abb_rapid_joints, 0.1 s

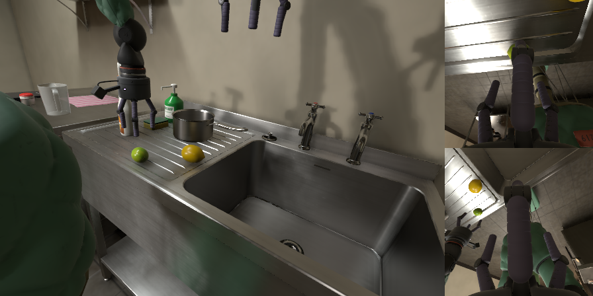R joints -7 9 11 107 -24 58 21, 458 -188 647, 0 0 -100, 0 -100 0, 102. L joints -2 28 30 106 -52 26 72, 432 137 389, 0 0 -100, 35 -94 0, 81. Torso joints 421. Camera 79 -394 610, 77 50 -41, 57 -82 8
T_ROB_R: MoveAbsJ [-7.5,8.8,11.4,106.7,-23.7,58.0,21.1], vmax, fine, tool0;
T_ROB_R: g_MoveTo 101.9;
T_ROB_L: MoveAbsJ [-2.0,28.1,30.1,105.7,-51.8,26.1,71.7], vmax, fine, tool0;
T_ROB_L: g_MoveTo 81.0;
Set_torso [420.9];

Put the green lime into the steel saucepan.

T_ROB_R: g_MoveTo 102.0;
T_ROB_L: MoveAbsJ [-2.0,28.5,31.6,104.9,-53.4,25.3,74.1], vmax, fine, tool0;
